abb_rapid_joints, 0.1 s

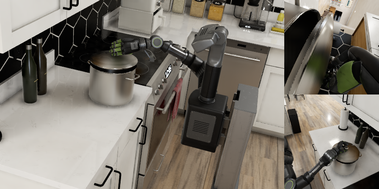R joints 129 88 75 103 -66 -38 -81, 561 -274 253, 89 -16 -42, 26 95 19, 25, tips 17 31 112, 25 69 114, 7 75 116, -12 69 111, -28 70 99. Torso joints 736. Camera -30 1430 996, 21 -85 -47, -95 -30 11
MoveAbsJ [129.3,88.0,75.2,103.5,-66.0,-37.7,-81.1], vmax, fine, tool0;
g_MoveTo 24.8;
Set_thumb [16.8,31.4,112.5];
Set_index [24.8,69.3,113.6];
Set_middle [6.5,75.5,115.5];
Set_ring [-11.7,68.5,111.1];
Set_little [-28.0,70.1,99.5];
Set_torso [735.9];

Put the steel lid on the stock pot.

MoveAbsJ [128.9,89.5,74.7,105.1,-66.4,-35.8,-82.4], vmax, fine, tool0;
g_MoveTo 9.9;
Set_thumb [20.7,60.0,100.0];
Set_index [23.4,61.3,112.7];
Set_middle [6.2,54.6,108.5];
Set_little [-28.0,70.1,99.7];
